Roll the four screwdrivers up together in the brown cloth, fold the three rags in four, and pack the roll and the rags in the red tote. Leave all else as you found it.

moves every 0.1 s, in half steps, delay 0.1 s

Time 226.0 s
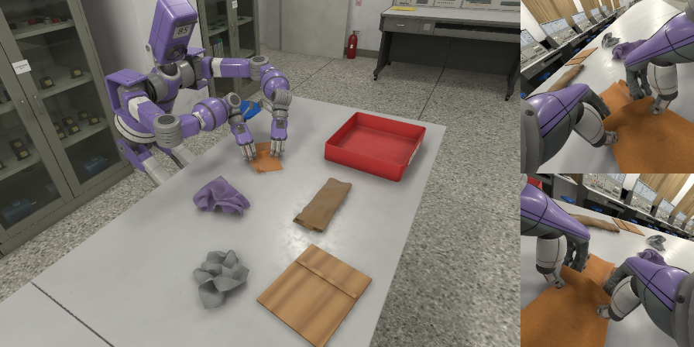C536 R479686532518598502528497404024t515525625i521561626m504566625r488559622e411640502 L501686536483598495492503600023t516475625i521437625m504438625r487442622e489632633

Rt500506500i500494500m500496500r500494500 Lt499494500i500504500m500505500r500506500
Rt500506500i500494500m500495500r500494500 Lt500494500i500504500m500505500r500506500
Rt499506500i500494500m500495500r500494499 Lt500493499i500504500m500505500r500506499
Rt499507499i500493499r500494499 Lt500493499i500505500m500505500r500506499
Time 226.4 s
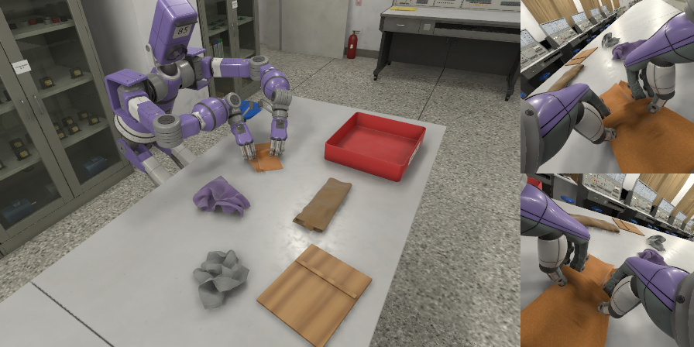C536 R479686532518598502528497404014t516529625i521555626m504561625r488552622e411640502 L501686536483598495492503600011t515468625i521441625m504444625r487449622e489632633

Rt499508499i500493499m500495500r500495500 Lt500494500i500505500m500505500
Rt499508499i500493498m500495500 Lt499496500i500505500m500504500
Rt499503499 Lt499494500i500505500m500504500
Ri499497499m500495500 Lt500493499i500506499m500505500
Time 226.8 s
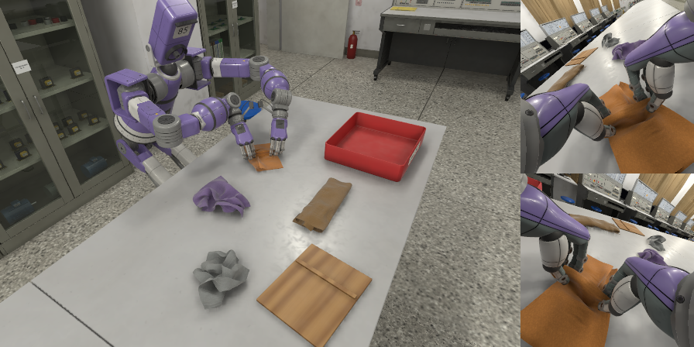C536 R479686532518598502528497404008t516531625i522551626m504557626r488547622e411640502 L501686536483598495492504600004t515465625i521445626m504448626r487453621e489632633

Ri499498500m500495500 Lt500497499i500507499m500505500
Rt500509498i499497499m500499499r500501500 Lt500494498i499504499m500502499
Rt501519495i499491496m500497498 Lt501483495i499509497m500504497
Rt502528490i499486494m500495497 Lt502473490i498513494m500506496
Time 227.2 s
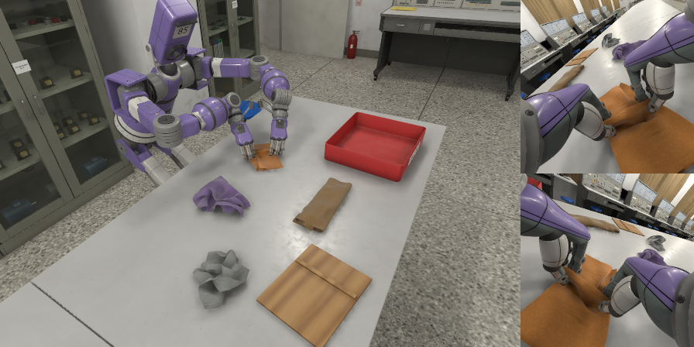C536 R479686532518598502528497404007t515531625i521550625m504555625r488547622e411640502 L501686536483598495492504600003t516466625i521448626m504449626r487453621e489632633

Rt503530488i499485493m500494497 Lt503468487i498516492m500508495
Rt503530488m500494497r500498499
hold
R498508500498500502500
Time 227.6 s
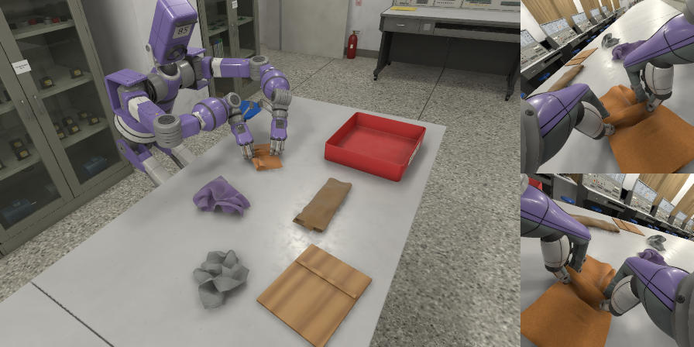C536 R479686532518598503528497404003t514533625i518549625m504552624r487548622e411640502 L500686536482598495493504600001t515463625i519447626m503449625r487453621e489632633

Ri502485493
hold
Ri501484493 Li501518493
Lm502509496
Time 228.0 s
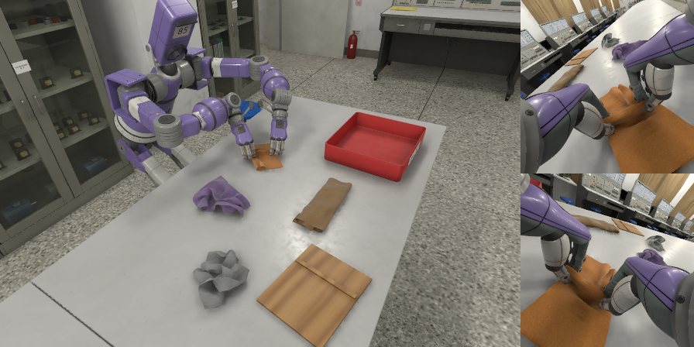C536 R479686532518598502527496404002t516535624i522551626m504553624r487547622e411640502 L500686536482598495493504600001t515463625i518446626m503448625r487453621e489632633

L504506502498500500500
R500506498498498502500
hold
R498506500498500500500 L502508500500500498500
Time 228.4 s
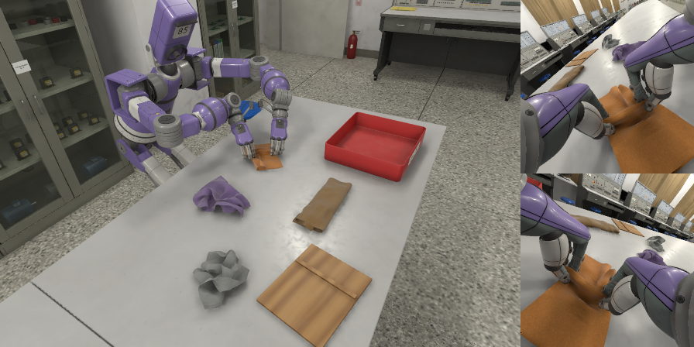C536 R479686532518598501528496404002t516535624i522551626m504553624r487547622e411640502 L501686536482598494493505600000t515463625i517447626m504449626r487453621e489633634

R498506500498500500500e502494500
Re502486500 L502506502498500500500
R500506500498500502500
Re504488502
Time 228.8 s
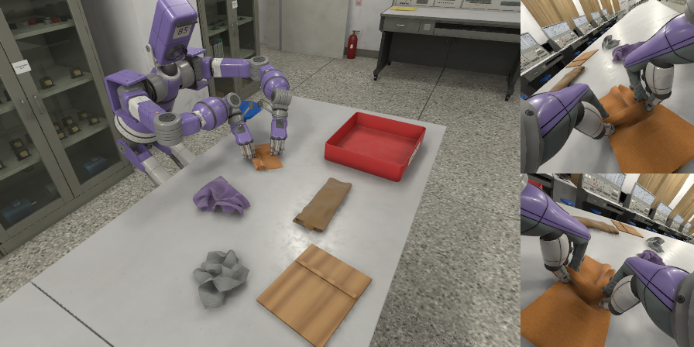C536 R479686532519598500528494404002t516535624i522551626m504553624r487547622e412638502 L501686536483598493493506600000t515463625i517447626m504449626r487453621e489633634

R498506500498500500500 L502508500498500500500
R498506500496500500500
R498506500496500500500 L502506502496500498500
R500506500496498500500 L502506502496500498500
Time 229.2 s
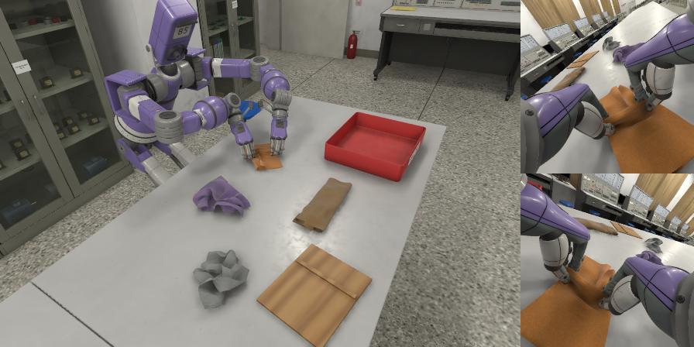C536 R479686532519598498527492404002t516535624i522551626m504553624r487547622e412637503 L501686536483598491493507599000t515463625i517447626m504449626r487453621e489633635

R500506500496498500500 L502506502496498500500
hold
R498504500496500502500 L502506500498500500500
R498504500498500502500 L502504500
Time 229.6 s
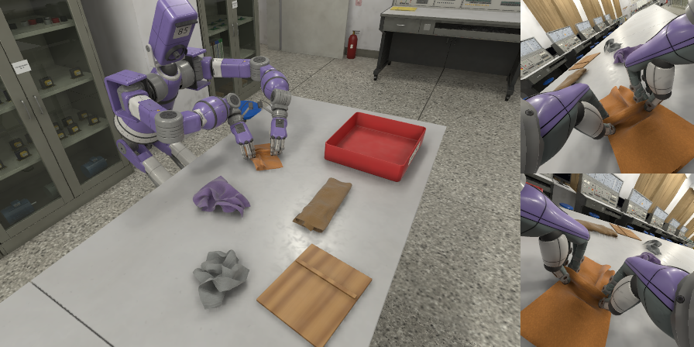C536 R479686532520598496528490404002t516535624i522551626m504553624r487547622e412637503 L501686536483598489492510599000t515463625i517447626m504449626r487453621e489634636

hold
hold
hold
R498494500e500486500 L502494500
R498482500e500472500 L502484500
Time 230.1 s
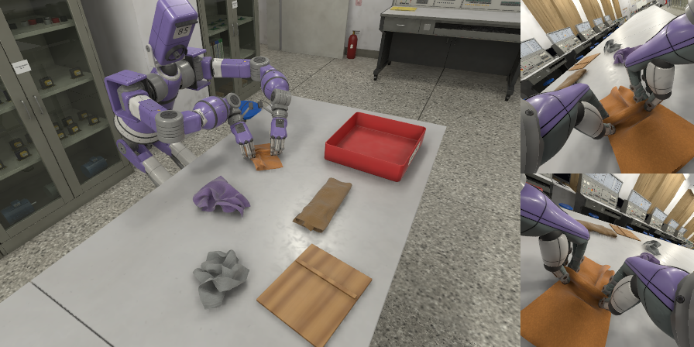C536 R479686532520598495527490404002t516535624i522551626m504553624r487547622e413637503 L501686536483598488493511599000t515463625i517447626m504449626r487453621e489634637

R500474500e500462500 L502472500
R500468500502498500500e498454500 L502468500502500500500
R500466500e498452502 L502466500502498500500
R500466500502498500500e496464500 L502466502
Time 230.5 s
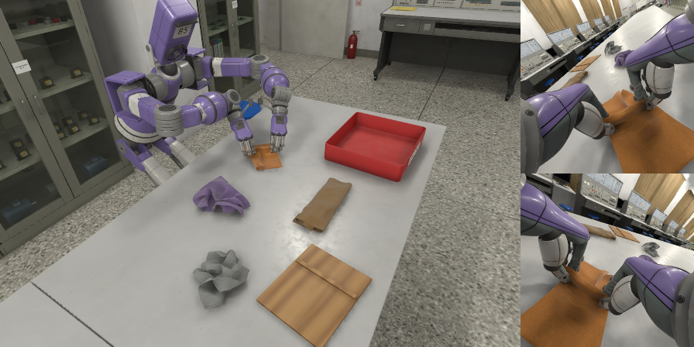C536 R479682532520598496528490404002t517536624i522551626m504553624r487547621e413630503 L501681536483598489493510599000t515463625i516447626m504449626r487453621e489632637

R504466500502496502500e496472500 L504466504502496500500
R508464500502492502500 L508466506502492500500
R514456501502486500500 L511456511502486498500
R518450503502482498500 L515450519504482498500e497456518
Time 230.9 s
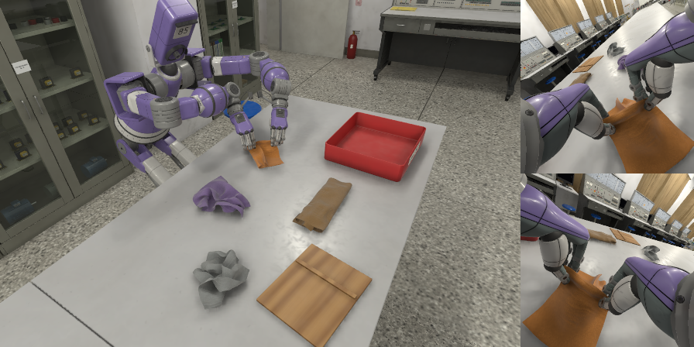C536 R480674532519598497531492405002t517536624i522551626m504553624r488547621e412623503 L501674537483598490490509599000t515463625i516447626m504449626r487453621e489627637

R522444505504478498500 L519444523504478498500e495448524
R526442505504474498500 L519442525504474498500
R528442503504474498500 L521442525502474498500
R528446505504472498500 L521446527504474498500
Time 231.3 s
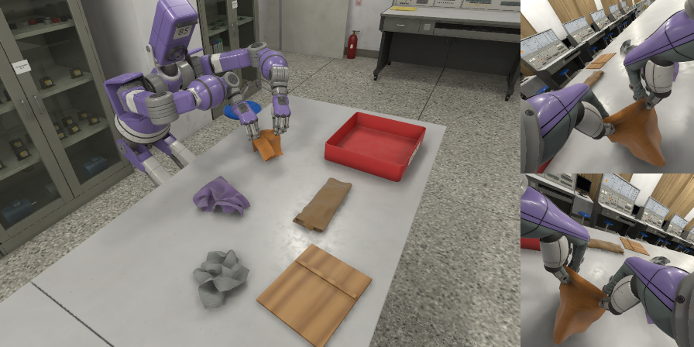C536 R485662534520598503547493412001t517536624i522551626m504553624r488547621e409617502 L505662542487599489472507596000t515463625i517447626m504449626r487453621e488616643

R534448508504472498500 L525448529504472498500
R537452512504470498500 L526450531504470498500
R545458516506468498500 L530458536506470498500e487460517
R549462518506468500500 L534464540506468496500
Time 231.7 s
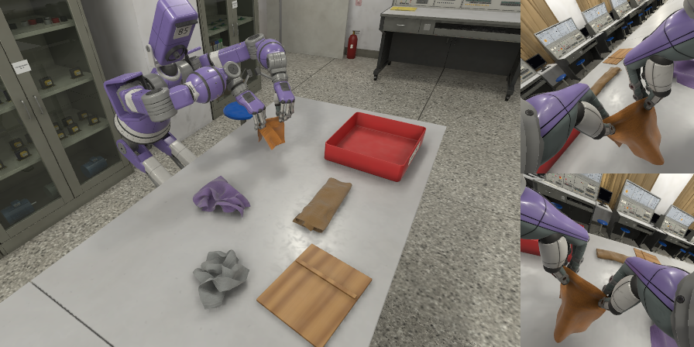C536 R493651536519598510564496423001t517536624i522552626m504553624r488547621e409615503 L511651548490599489453505588000t515463625i517447626m504449626r487453621e485608648

R551468521506468500500 L536468542506468496500
R553470523506468498500 L536470542506468498500e495490516
R551472523506468498500 L534470540506470498500e499500512
R549470520506470498500 L532472538506470498500e502504508
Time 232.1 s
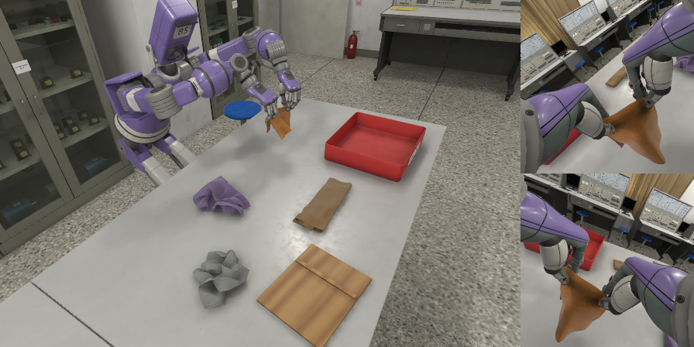C536 R502645540516597518578498437001t517536624i522552626m504553624r488547621e412615506 L517645556493599492437502577000t515463625i517447626m504449626r487453621e484605651

R539478514506478498500 L527478529506478498500e502506504
R528484509504484498500 L519484521504484498500e502504500
R514494505 L509492510
R504498500 L502496504502498500500
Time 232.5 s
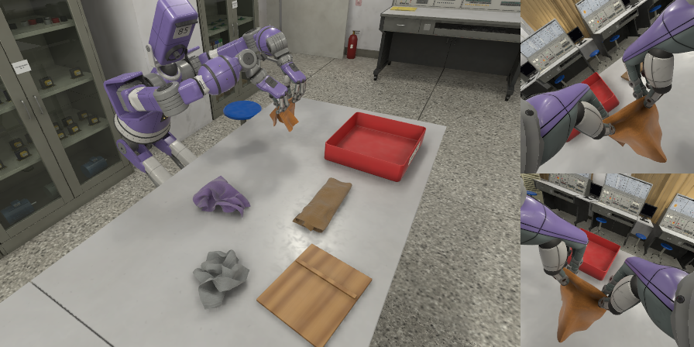C536 R510640544513596524587500451001t518536624i522552626m504552624r488547621e417615510 L523640562495600494424500565000t515463625i517447626m504448626r487453621e484606652

L500500502
R500500498500500500500 L500500500500500500500
R500502498
hold
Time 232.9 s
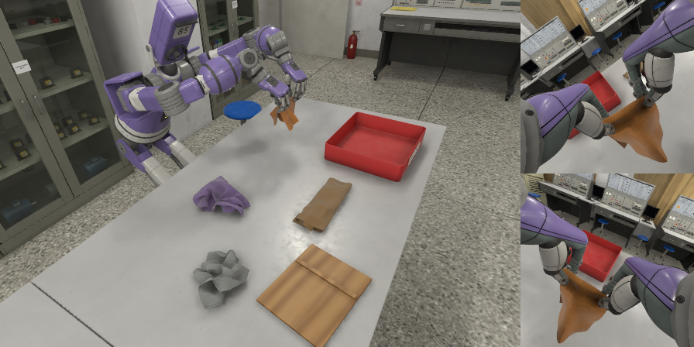C536 R510640544513596524588500452001t518536624i522552626m504552624r488547621e417615511 L523640563495600494423500564000t515463625i517447626m504448626r487453621e484605652

hold
hold
hold
hold
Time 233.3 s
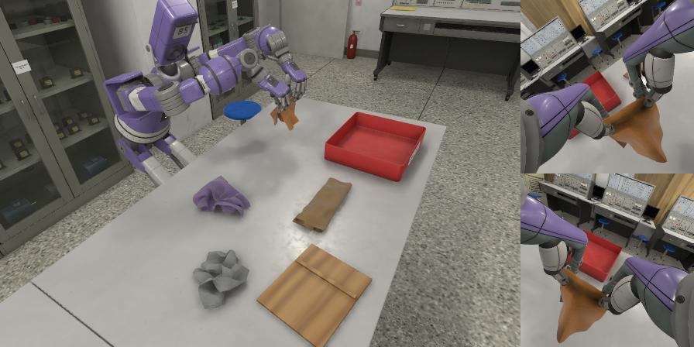C536 R510640544513596524588500453001t518536624i522552626m504552624r488547621e417615511 L523640563495600494423500564000t515463625i517447626m504448626r487453621e484605652

hold
hold
R502500494496498502500 L504502496498502500500
R508500492490498501500 L508500494496504500500
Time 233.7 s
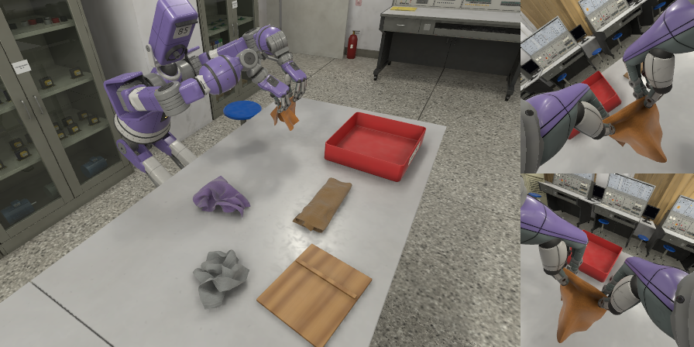C536 R511640544513596524588500453001t518536624i522552626m504552624r488547621e417614511 L523640563495600494423500564000t515463625i517447626m504448626r487453621e484606652

R513500489484498501500 L512500491492506502500
R515500487482496501500 L517500489488506501500
R515498485480496503500 L519500489488508501500
R517500485480496503500 L521498489488508501500
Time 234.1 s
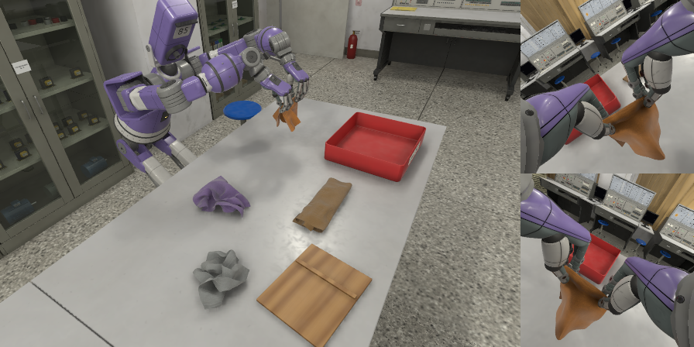C536 R513640542512598516589496455001t518536624i522552626m504552624r488547621e419613513 L525640561494599489425503566000t515463625i517447626m504448626r487453621e485607652

R517500485480496503500 L521498489488506501500
R515500485480496501500 L519500489488506499500
R513500485482496501500 L516498491490506499500
R509500486486498501500 L514500495492504500500
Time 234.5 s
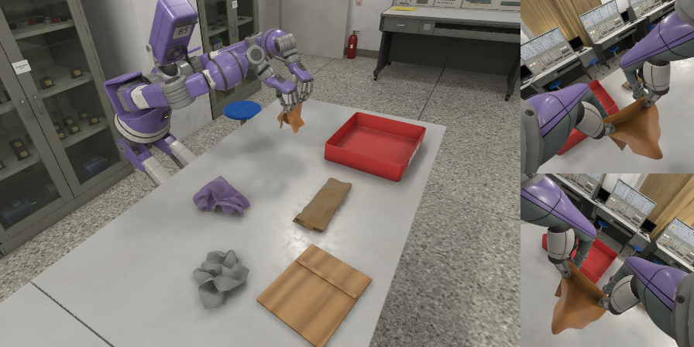C536 R516639539510599503591492459001t518536624i522552626m504552624r488547621e422611517 L529639558493598481428508569000t515463625i517447626m504449626r487453621e486610651

R504502490490500501500 L508498496
hold
hold
hold
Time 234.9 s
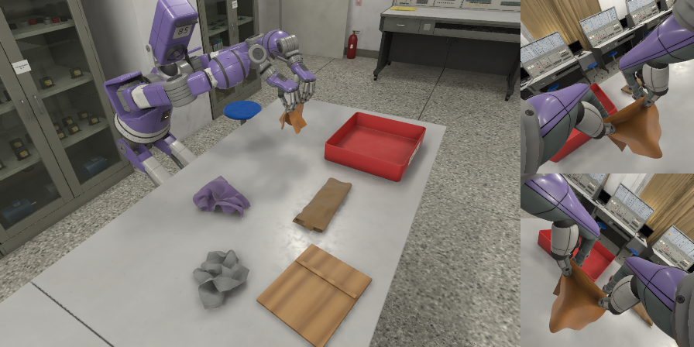C536 R518639538510599496591489461001t518536624i522552626m504553624r488547621e423611519 L530639557492597478430510570000t516463625i516447626m504449626r487453621e486612651

hold
hold
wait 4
R498498492500502500500 L502494498498500498500
R499494490500502496500 L500490494496498496500
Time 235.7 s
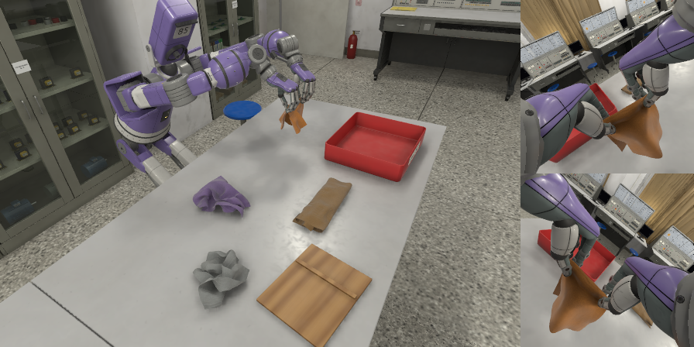C536 R518639538510599496591489461001t518536624i522552626m504553624r488547621e423611519 L530639557492597478430510570000t516463625i516447626m504449626r487453621e486612651

R497488488500504494500 L498484492494498496500
R497486486498504492500 L499480490494498496500
R497484488498504492500 L499480490494498494500
R499488490500504494500 L499484490496496494500
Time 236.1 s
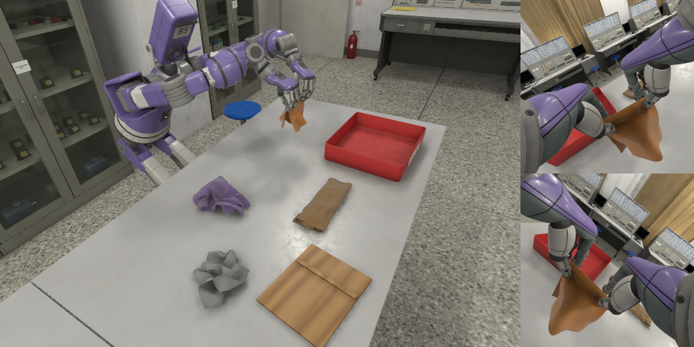C536 R518635536516599496590484459001t518536624i522552626m504552624r488547621e421610517 L530636554496597474429516568000t516463625i516447626m504449626r487453621e486611651

R498494492
L498496498
hold
hold
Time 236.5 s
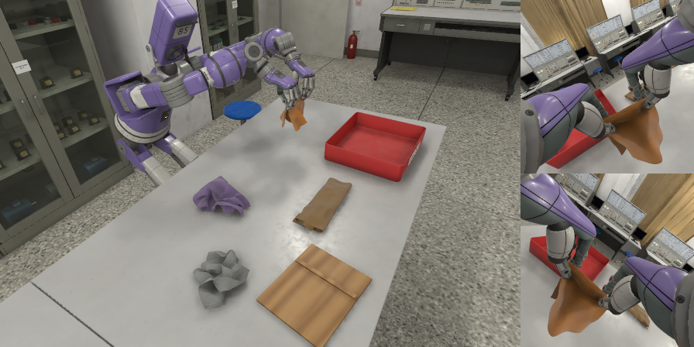C536 R517634535517598496589483458001t518536624i522552626m504552624r488547621e420610516 L530635554498596474428517567000t516463625i516447626m504449626r487453621e486610651

hold
B502501500
B506505499
B513511499
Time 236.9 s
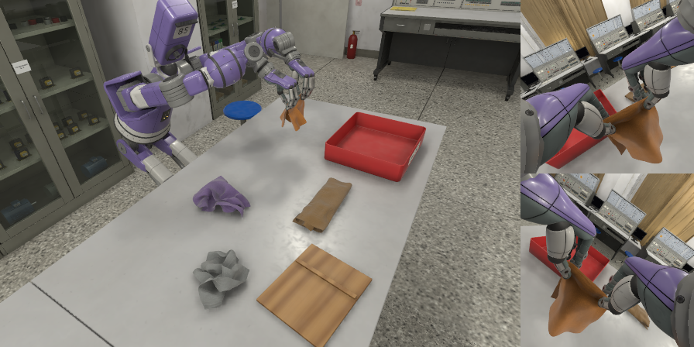C536 R518634535517598496589483458001t518536624i522552626m504552624r488547621e422610516 L531634554498596474428517567000t516463625i516447626m504449626r487453621e487610651

B520517498
B527523498
B533527497
B538532497
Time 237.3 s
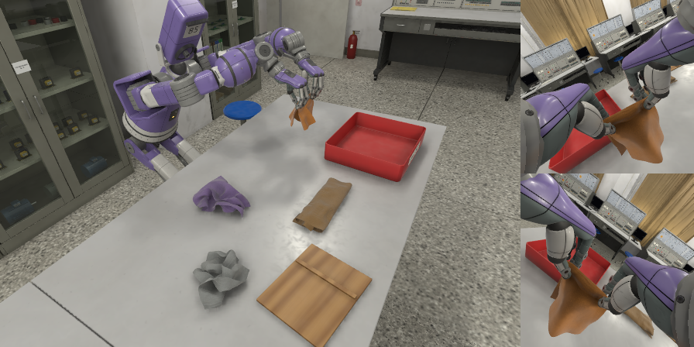C536 R529634536517598496589483457001t518536624i522552626m504552624r488547621e430610518 L541634555498596474428517567000t516463625i516447626m504449626r487453621e496610652

B541534496
B543536496
B544537496
B544537496
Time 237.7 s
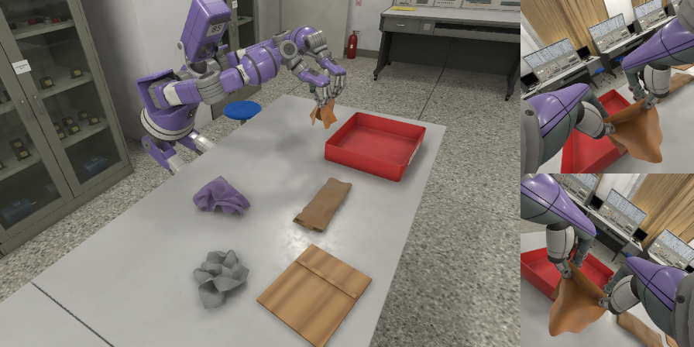C536 R550634538517598496588483456001t518536624i522552626m504552624r488547621e450610520 L563634556498596474429517568000t516463625i516447626m504449626r487453621e517610654

B541535496
B538533496
B535530497
B530525498
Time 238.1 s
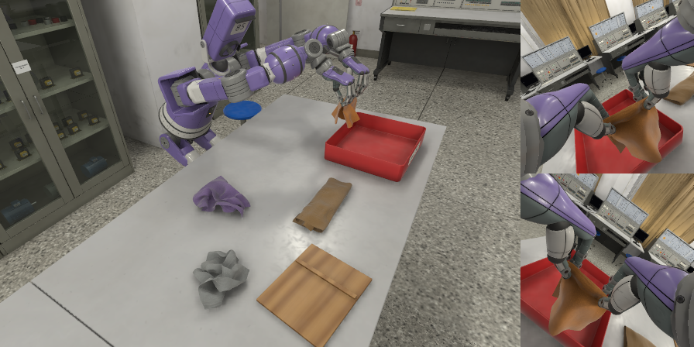C536 R574635539517598496588483455001t518536624i522552626m504553624r488547621e476610523 L587635558497596474430517569000t516463625i516447626m504449626r487453621e545610656

B524520498
B516514498
B509507499
hold
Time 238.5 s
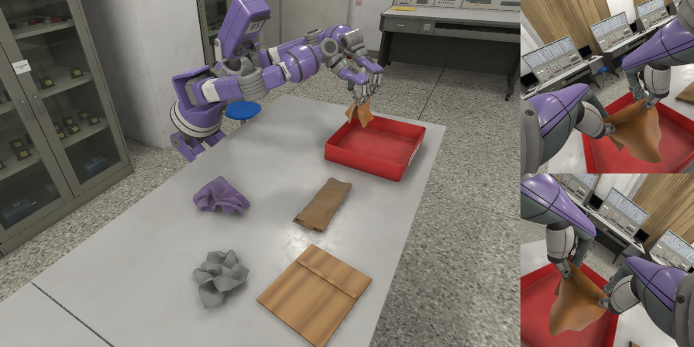C536 R583635540517598496588483455001t518536624i522552626m504553624r488547621e485610524 L596635558497596474430517569000t516463625i516447626m504449626r487453621e554610657

hold
hold
hold
hold
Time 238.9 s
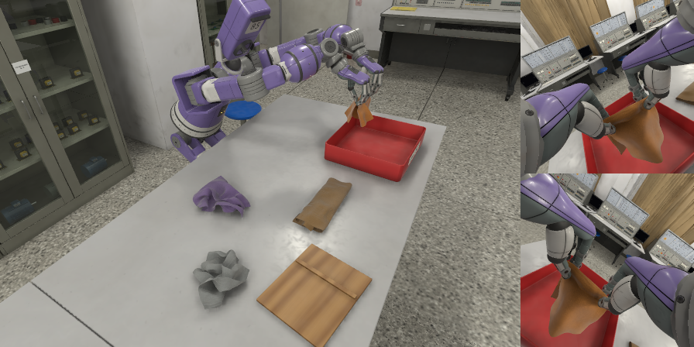C536 R583634540517598496588483455001t518536624i522552626m504552624r488547621e485610524 L596634558497596474430517569000t516463625i516447626m504449626r487453621e555610656

hold
hold
R500500500
hold
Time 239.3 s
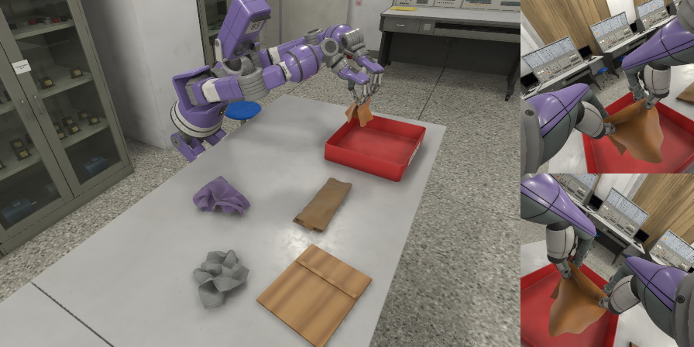C536 R583634540517598496588483455001t518536624i522552626m504552624r488547621e485610524 L596634558497596474430517569000t516463625i516447626m504449626r487453621e555610656

hold
hold
L500500500
hold
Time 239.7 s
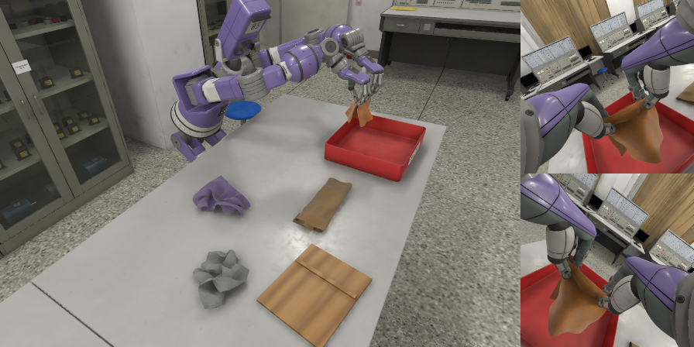C536 R583634540517598496588483455001t518536624i522552626m504552624r488547621e486610524 L596634558497596474430517570000t516463625i516447626m504449626r487453621e555610656

hold
hold
hold
hold
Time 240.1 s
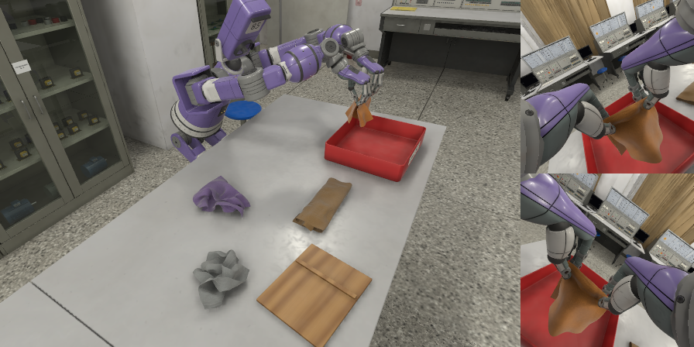C536 R583635540517598496587483455001t518536624i522552626m504552624r488547621e486610524 L596635558497596474430517570000t516463625i516447626m504449626r487453621e555610656

hold
hold
hold
hold
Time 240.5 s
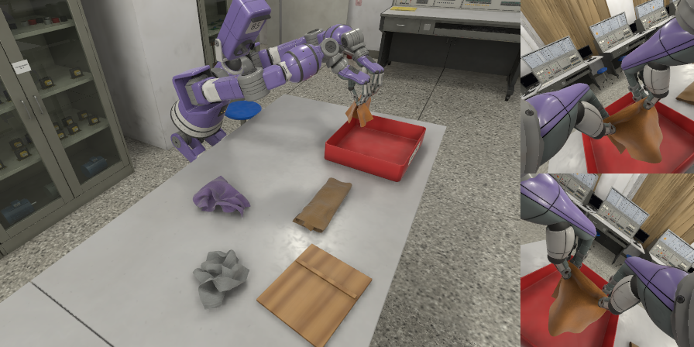C536 R583635540517598496587483455001t518536624i522552626m504552624r488547621e486610524 L596635558497596474430517570000t516463625i516447626m504449626r487453621e555610656

hold
hold
hold
hold
hold
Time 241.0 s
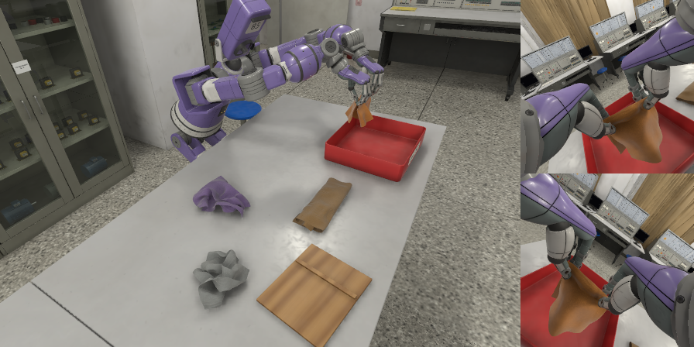C536 R583635540517598496587483455001t518536624i522552626m504552624r488547621e486610524 L596635558497596474430517570000t516463625i516447626m504449626r487453621e555610656

hold
R504502490500500498500 L506502492
R513504479498498496500 L513504481498498498500
R524508461496498494500 L524508463494498494500
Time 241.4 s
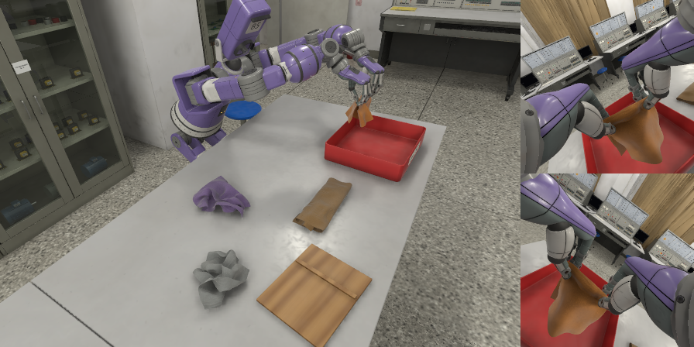C536 R584635539518598496587482455001t518536624i522552626m504552624r488547621e486610524 L597635557497596473430517570000t516463625i516447626m504449626r487453621e555610656

R533512448494498492500 L533510450492498492500
R539516438495498490500 L539514440490498492500
R544516430493498488500 L543516434491498490500
R546516426493496486500 L546516430491498490500
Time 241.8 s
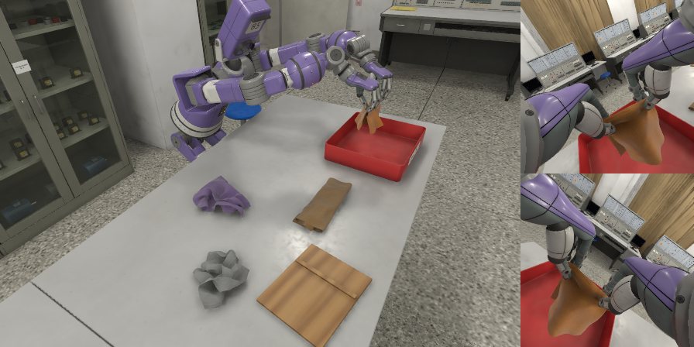C536 R592637526525597492587474457001t518536624i522552626m504553624r488547621e487615524 L605638544504595468431526567000t516463625i516447626m504449626r487453621e556614643

R548518428493496486500 L545516432489498489500e492518423
R543526438493498486500e513522511 L541524440489498487500
R541534448493500486500 L541534450489498487500
R536542456493500484500 L538542458489498487500
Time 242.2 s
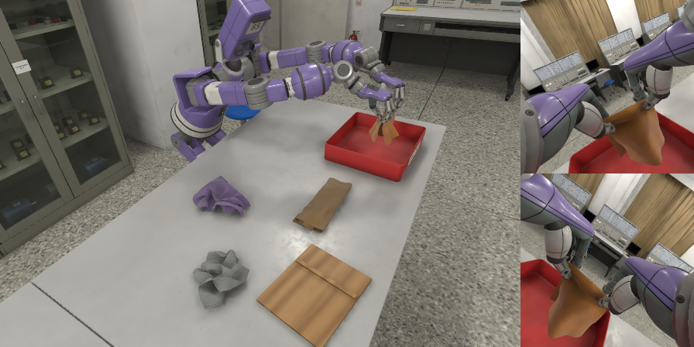C536 R600641514533594488585465460001t518536624i522552626m504553624r488547621e489619526 L613642532510592462432534565000t516463625i516447626m504449626r487453621e554617632

R536550462493500484500 L538548462487498487500
R534552464493500484500 L536550466487500485500
R534552468493500486500 L532552470489500487500
R523550477495500490500 L523548477492500492500
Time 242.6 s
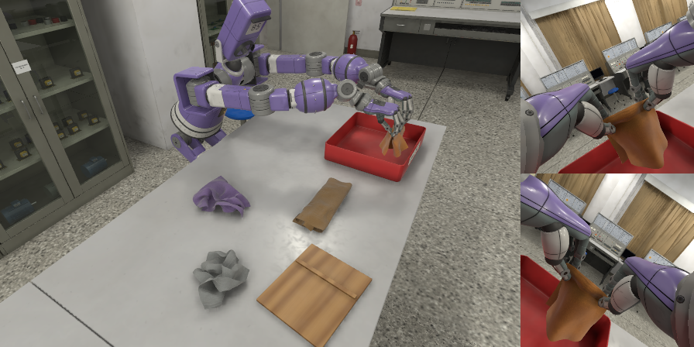C536 R608651506543589484580455462001t518537624i522552626m504553624r488547621e493626528 L621651524518587454436546561000t516463625i516447626m504449626r487453621e553626622

R511542489496500494500 L511542489
R500540496 L500538498
R494536502500500500500 L494534504
R488534509502500504500 L490532509502500502500e511500521
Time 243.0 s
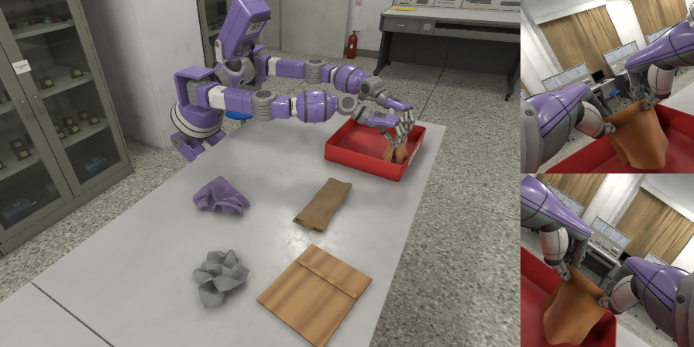C536 R610661504546587482579451463001t518537624i522552626m504553624r488547621e494633529 L622661522520585452437549560000t516463625i516447626m504449626r487453621e551634619

R481528511504500506500 L483530513506500506500e509494528
R477524515504500508500 L477522517506500506500
R475524517503500510500 L473524517508500508500
R475520517503500510500 L475518519508500508500
